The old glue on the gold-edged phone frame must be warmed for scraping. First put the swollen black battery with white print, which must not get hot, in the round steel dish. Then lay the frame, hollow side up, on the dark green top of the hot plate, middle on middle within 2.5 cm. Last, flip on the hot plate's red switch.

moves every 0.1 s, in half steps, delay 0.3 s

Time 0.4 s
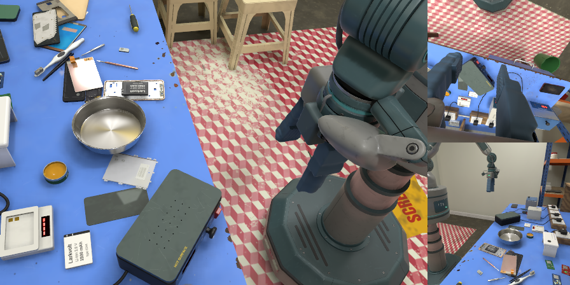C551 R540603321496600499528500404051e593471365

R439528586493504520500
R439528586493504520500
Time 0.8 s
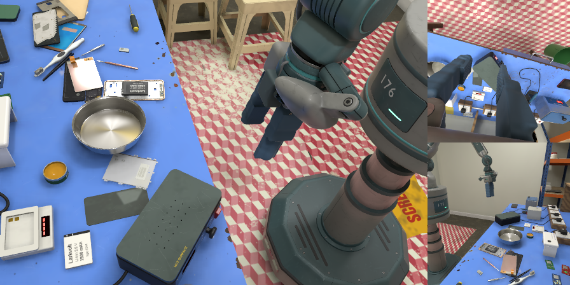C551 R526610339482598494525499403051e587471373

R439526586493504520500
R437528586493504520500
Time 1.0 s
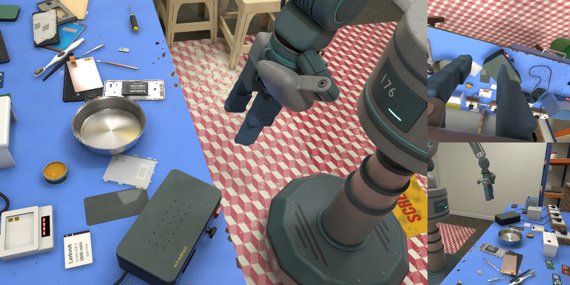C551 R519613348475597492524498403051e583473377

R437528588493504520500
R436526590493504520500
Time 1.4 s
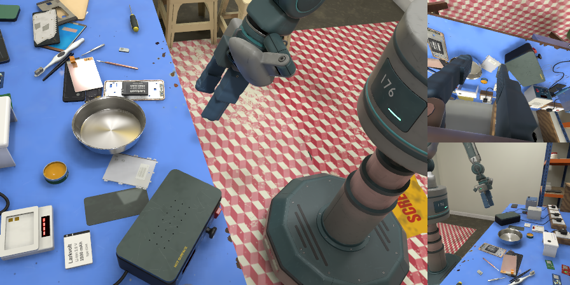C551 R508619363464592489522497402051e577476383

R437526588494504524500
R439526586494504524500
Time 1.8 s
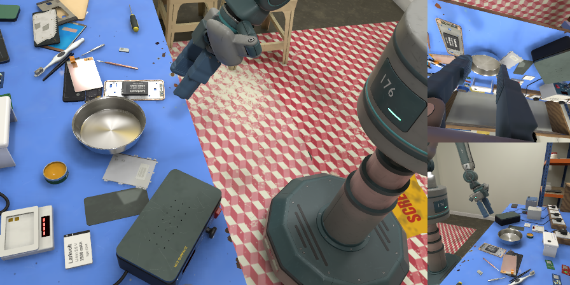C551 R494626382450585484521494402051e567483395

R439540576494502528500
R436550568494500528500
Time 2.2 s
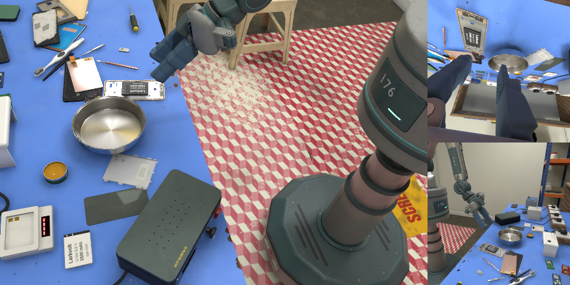C551 R479634402433572480520492402051e555498412

R453560519
R468548506500500502500
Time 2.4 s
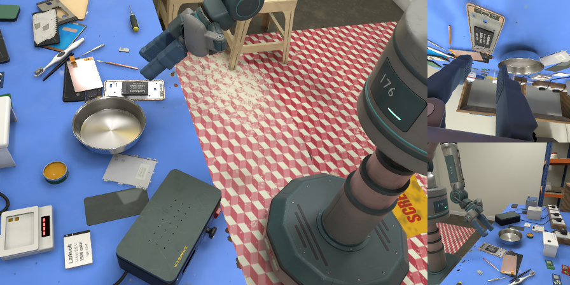C551 R472640408428566478521492403051e550509418

R484528499
hold
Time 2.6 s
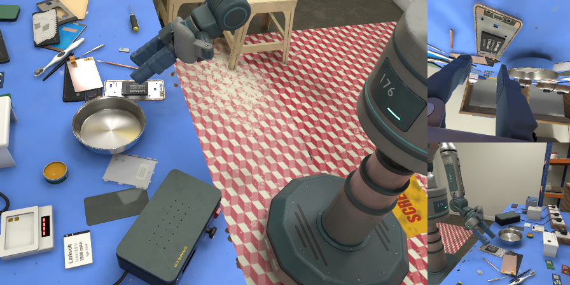C551 R467648411427564478522492403051e547517420

hold
R502496498
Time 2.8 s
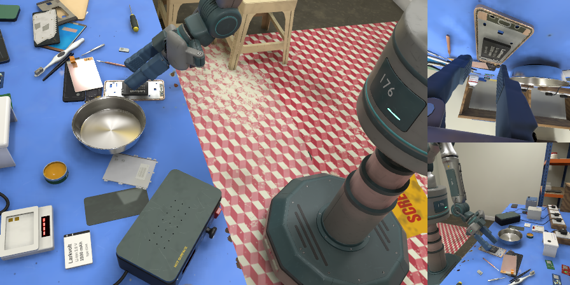C551 R465651411427564478522492403051e545521420

hold
hold
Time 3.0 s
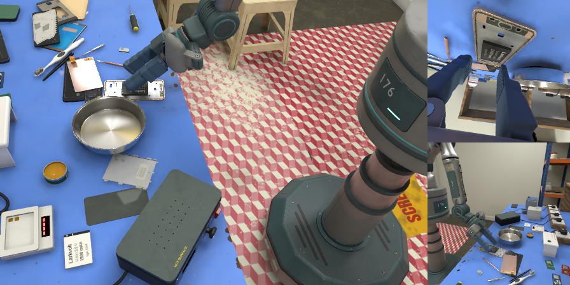C551 R464651411426564478522492403051e545521420

hold
R502494496
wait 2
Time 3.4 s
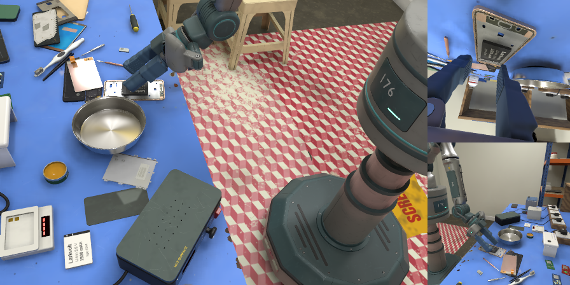C551 R464651411426564478522492403051e545521420

hold
hold
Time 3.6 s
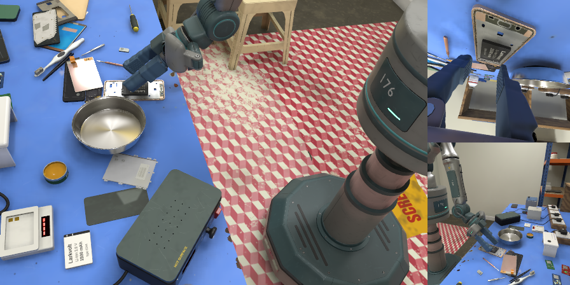C551 R464651410426564478522492403051e545521420

R502500496
R502504494
R501506492500502500500
R501506492
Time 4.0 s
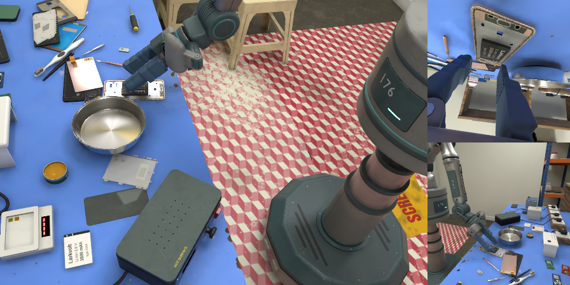C551 R464651410426564478522492403051e545521420

R502508494
R502508498
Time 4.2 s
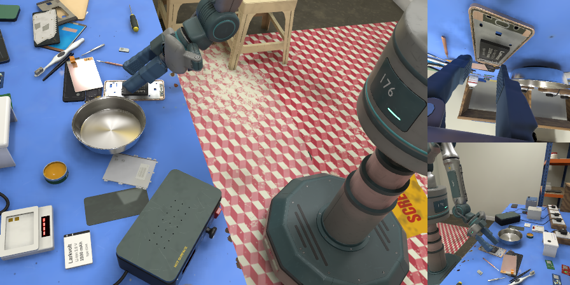C551 R464652410426564478521492403051e545522419

R502508500
R502508500
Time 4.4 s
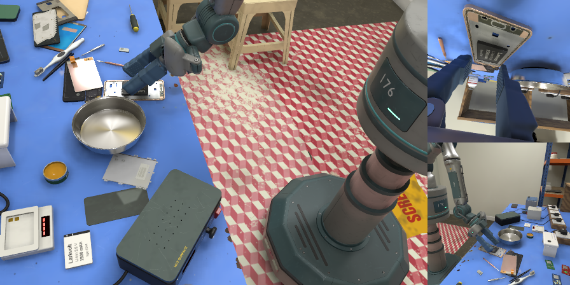C551 R464653409426564479521492403051e544523418

R502508500
R502496498
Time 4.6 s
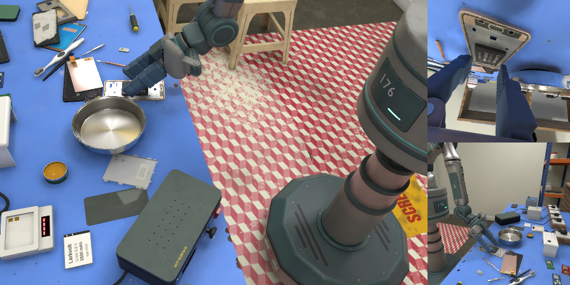C551 R464654409426564479521492403051e544524418

hold
R502496500
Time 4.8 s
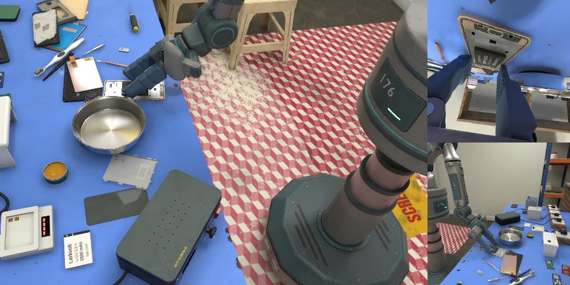C551 R464655409426564479521492403050e544525418

hold
hold
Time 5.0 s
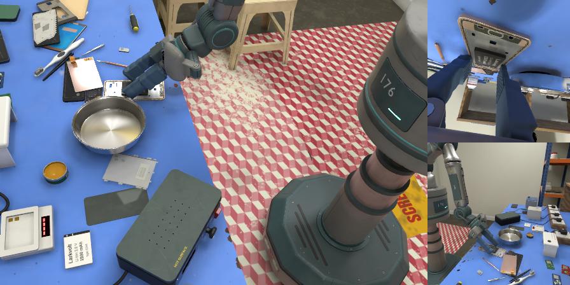C551 R464655409426564479521492402051e544524418

hold
R502496502500500500487
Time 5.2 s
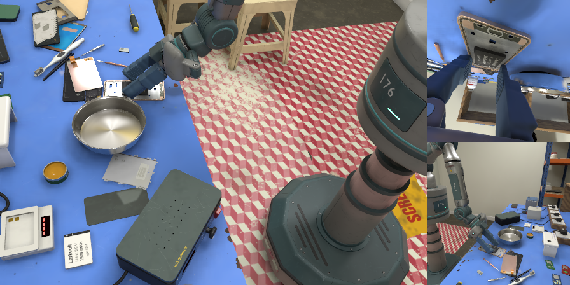C551 R464655409426564479521492402051e544524419

R502496504
R502498504
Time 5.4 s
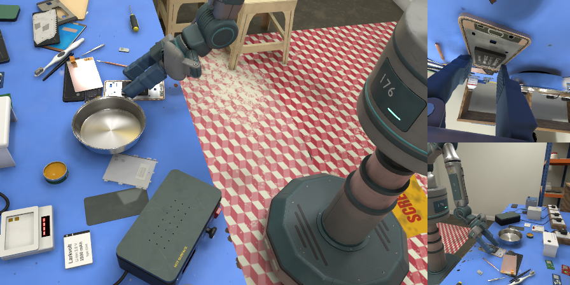C551 R464655409426564479521492403051e544524419

R500498504
hold
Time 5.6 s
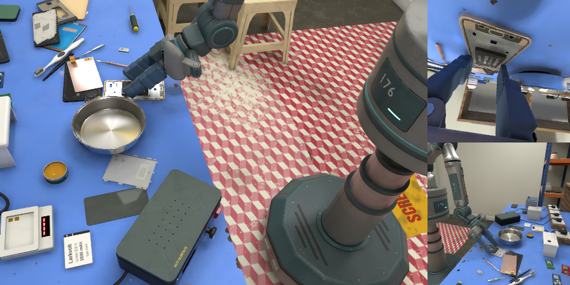C551 R464655409426564479521492403043e544524419

R502498500
hold
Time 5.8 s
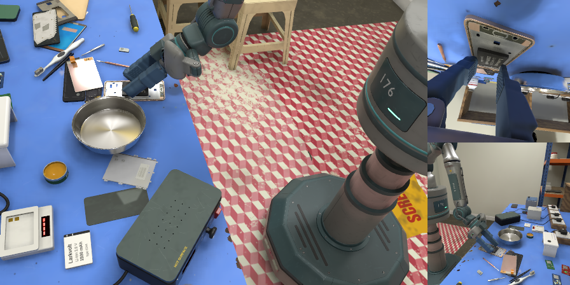C551 R464655410426564479521492403041e544525419

hold
R502480498
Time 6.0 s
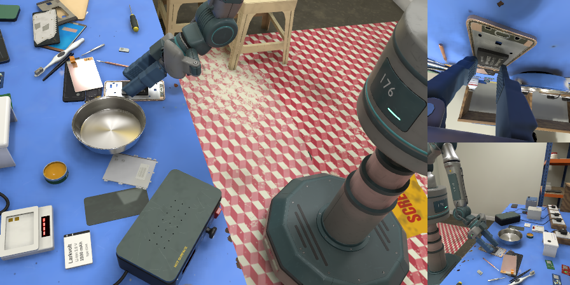C551 R464655410426564479521492403041e544525419

R502458496500502500500
R497432486500512500500
R496422472500524500500
R489436447502528500500
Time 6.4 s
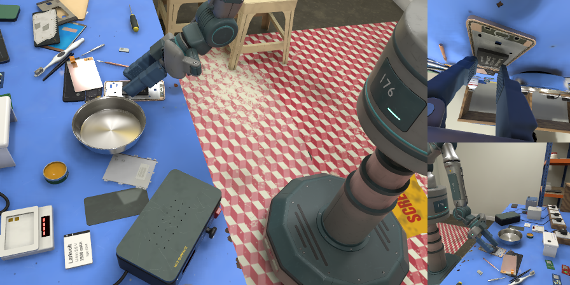C551 R464653410426564479520492402041e545521419

R483462423502524502500
R478484407
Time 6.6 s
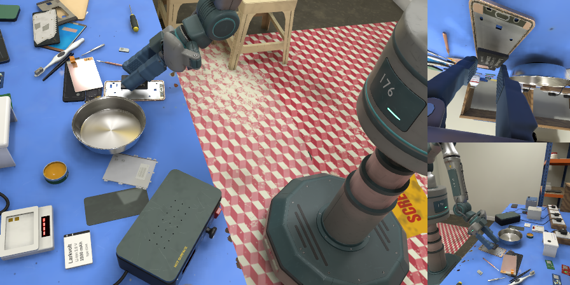C551 R463645408425564483515491401041e547514414

R480494405500498502500
R482504409500490500500
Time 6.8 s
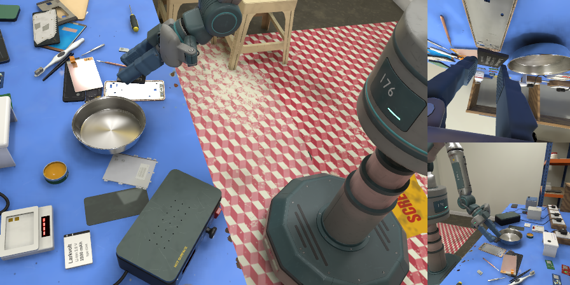C551 R462639402424564491505492400041e548510405

R483512417500488500500
R488522441500492500500
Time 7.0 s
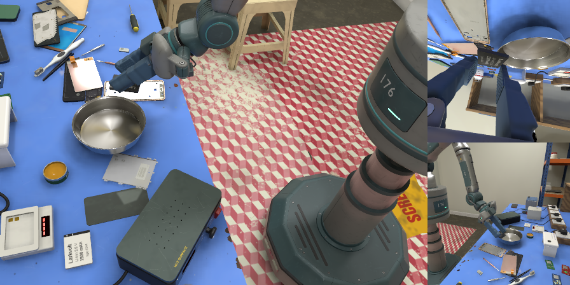C551 R459639391423564493502492400041e548511397

R496526468500494502500
R501516490
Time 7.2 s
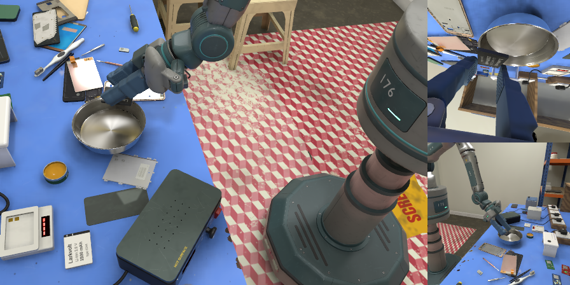C551 R457640382424564491506492400041e547514392

hold
hold
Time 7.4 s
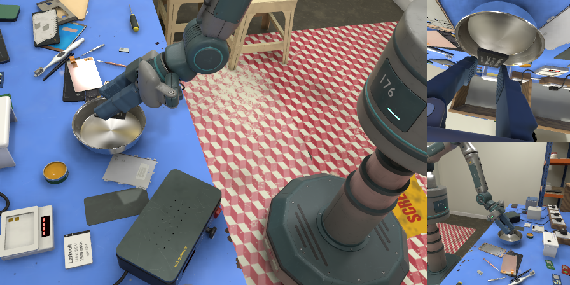C551 R456643376424564489508493401041e546517390

hold
hold
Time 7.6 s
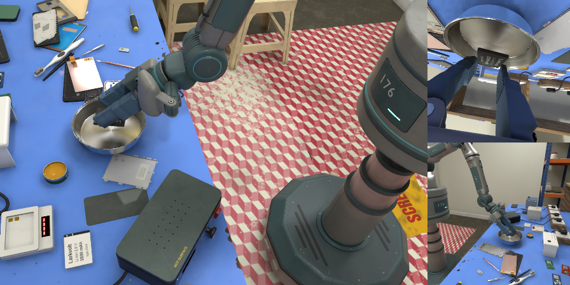C551 R456644376424563488510493401041e546518390

hold
R500496502
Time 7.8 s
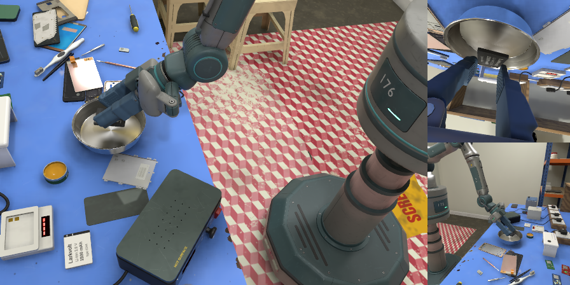C551 R456644376424563488510492401041e546518390

hold
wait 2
R502510500
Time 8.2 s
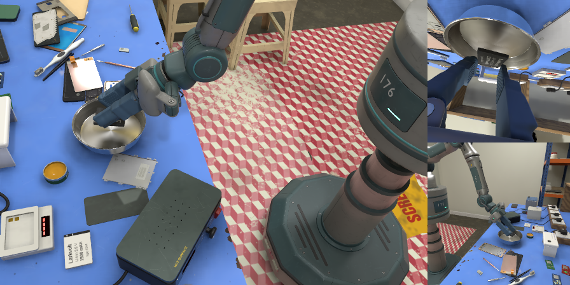C551 R456644376424563488510492401041e546518390

R502524500
R502530500
R504528500
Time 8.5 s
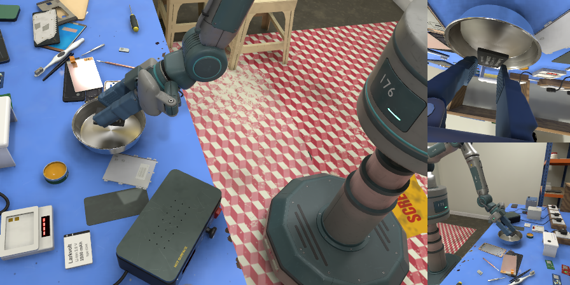C551 R456644376424563488510492401041e546518391

R504518500
R502510500
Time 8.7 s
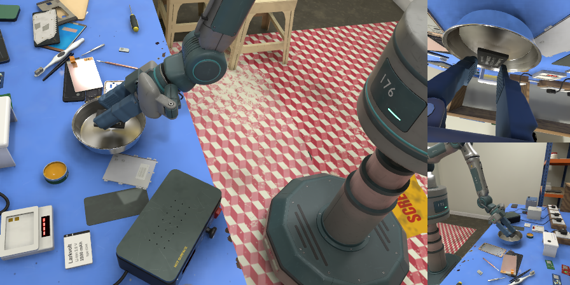C551 R456648376424563488510492401041e545522390

hold
R502498500500500500510
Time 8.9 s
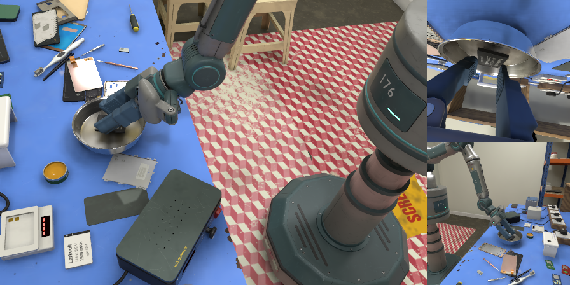C551 R456651376424564488510492401041e544524390

hold
hold
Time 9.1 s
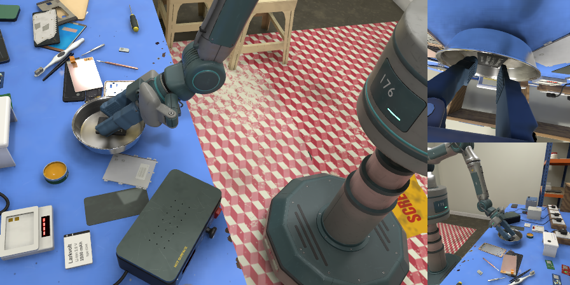C551 R456652376424563488510492401041e544524390

hold
hold
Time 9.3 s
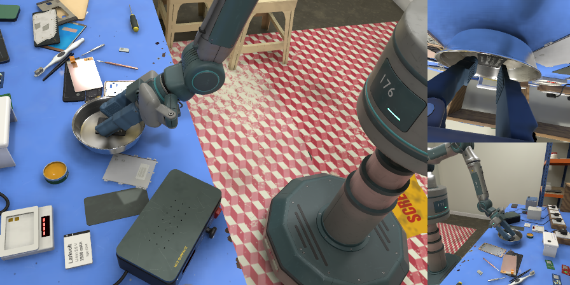C551 R456652376424563488510492401050e544524390

hold
R502488496
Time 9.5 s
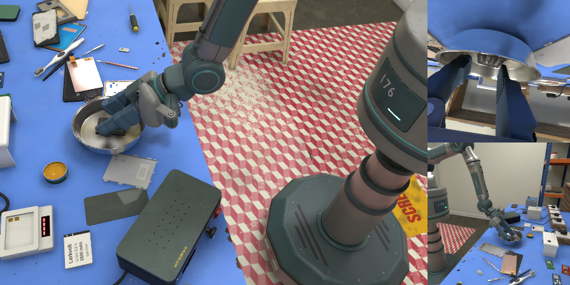C551 R456652376424563488510492401051e544524390

R502476494
R504454500
R507440514500502500500
R511444547502506500500
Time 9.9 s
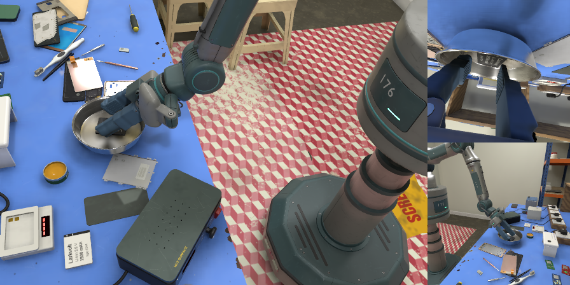C551 R456651376424563488510492401051e544523390

R515460581502508498500
R518480601502508498500
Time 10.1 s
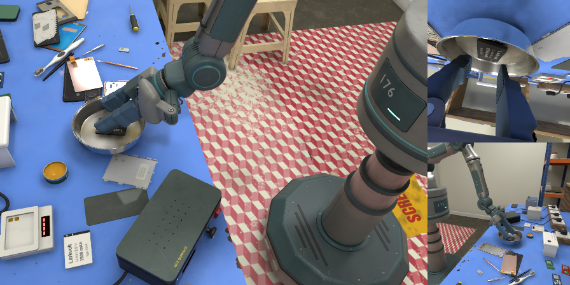C551 R456645376424563488509492401051e546517391

R521494607504502500529
R523504605504496500500
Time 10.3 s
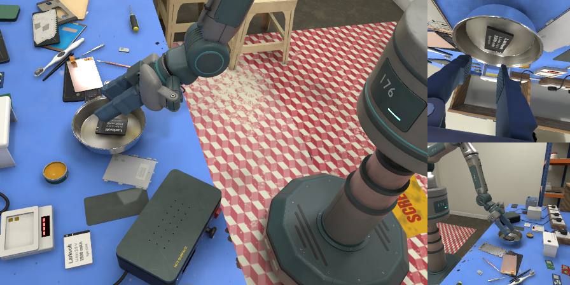C551 R457640382423564491507493400051e547512395

R520512599504490500500
R519536579504484500500
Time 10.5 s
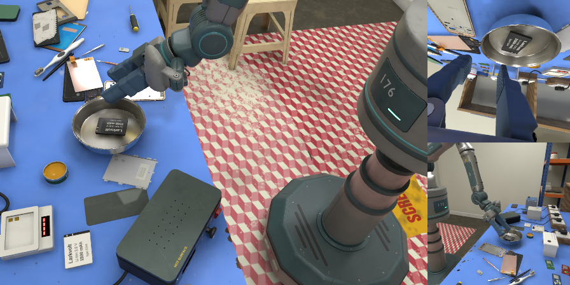C551 R459639393424564493504494400051e548511402

R513560553504482500500
R508562526502488500500
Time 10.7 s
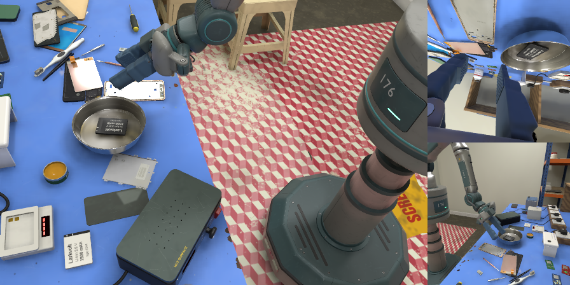C551 R461639402424564492506495400067e548511407

R504546506
R504520498
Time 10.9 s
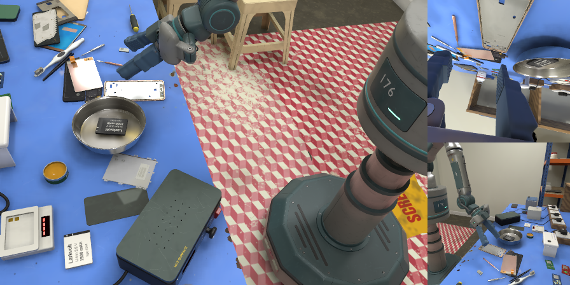C551 R463643411424565489512497401080e547513415

hold
hold
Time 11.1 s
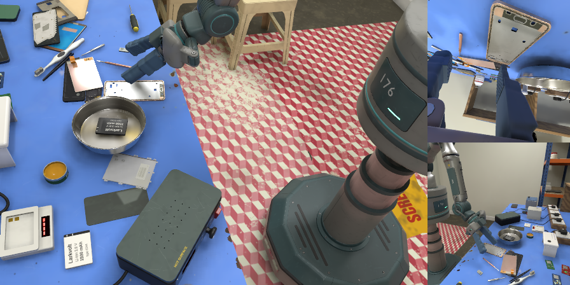C551 R463652415425565485517497402080e545522420

R502498500
hold
